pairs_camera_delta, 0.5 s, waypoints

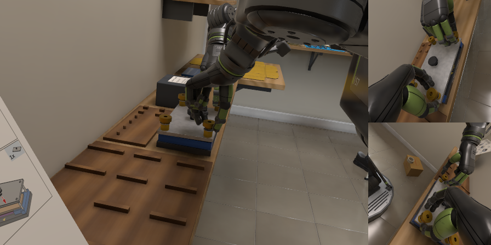R 91 -61 893, -9 93 36, -10 35 -93, 33, tips 15 23 124, 24 70 126, 6 71 125, -10 41 66, -22 39 60. L 53 -2 725, -9 94 34, 59 33 -74, 32, tips 15 -24 125, 24 -70 126, 6 -70 125, -10 -40 66, -21 -39 59. Base. Camera 327, 10 -93 -35

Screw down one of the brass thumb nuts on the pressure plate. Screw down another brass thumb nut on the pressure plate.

R: position x=+2 y=+1 z=+1 rotation rx=+4.9 ry=-54.1 rz=-20.6 grip=+1 thumb thumb_x=+0 thumb_y=+0 thumb_z=+0 index index_x=+0 index_y=+0 index_z=+0 middle middle_x=+0 middle_y=+0 middle_z=+0 ring ring_x=+0 ring_y=+0 ring_z=+0 little little_x=+0 little_y=+0 little_z=+0 | L: position x=-1 y=-1 z=+0 rotation rx=+5.5 ry=-54.5 rz=-20.3 grip=+1 thumb thumb_x=+0 thumb_y=+0 thumb_z=+0 index index_x=+0 index_y=-1 index_z=+0 middle middle_x=+0 middle_y=+0 middle_z=-1 little little_x=+0 little_y=+0 little_z=+0 | base forward=+0 left=+0 turn_left=+0.0
